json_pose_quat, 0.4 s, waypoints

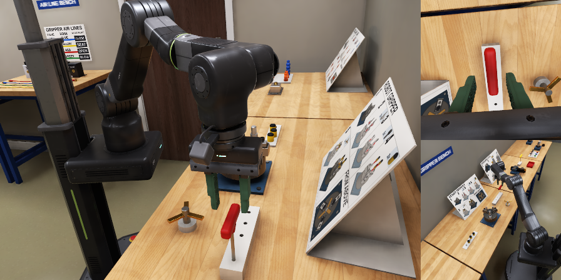R 447 -599 166, 1 2 -100, -97 26 0, 42. Base. Camera 459 -1055 495, -7 91 -41, 100 4 -8
{"arm": {"position": [0.447, -0.599, 0.166], "rotation": [0.009, -0.608, 0.794, 0.006], "gripper": 0.042}, "base": [0.000, 0.000, 0.000]}

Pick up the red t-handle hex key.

{"arm": {"position": [0.446, -0.596, 0.077], "rotation": [0.011, -0.608, 0.794, 0.001]}}
